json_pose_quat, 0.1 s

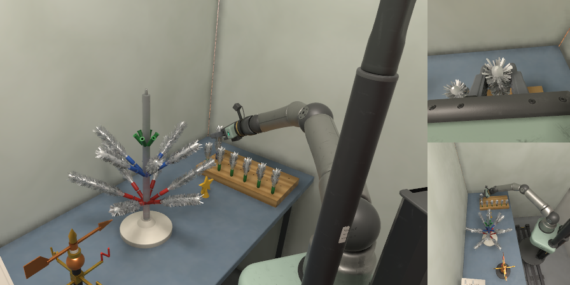R 875 -9 119, 70 51 -50, 59 -81 0, 31. Base. Camera -441 520 787, 83 -33 -45, -33 -94 8
{"arm": {"position": [0.875, -0.009, 0.119], "rotation": [0.153, -0.823, -0.267, -0.478], "gripper": 0.031}, "base": [0.000, 0.000, 0.000]}

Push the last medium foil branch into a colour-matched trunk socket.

{"arm": {"position": [0.875, -0.009, 0.124], "rotation": [0.153, -0.823, -0.267, -0.477], "gripper": 0.027}}
